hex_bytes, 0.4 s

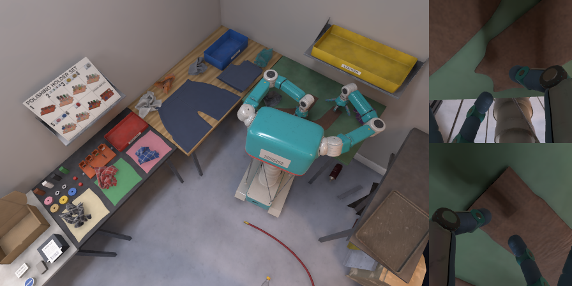R 787 1505 1013, 1 100 0, -73 0 -68, 28, tips 0 -21 123, 96 0 109, 0 21 123, -95 0 110. L 490 1486 923, -1 100 1, 100 1 2, 27, tips 0 20 123, 96 0 109, 0 -20 123, -96 0 109. Base. Camera 2350, -7 89 45, 100 8 0

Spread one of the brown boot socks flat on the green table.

80D7CD8B27F98027C4C688008008008008008008008008008008008007738309747F77FD9BCC92800800800800800800800800800800800800800800800
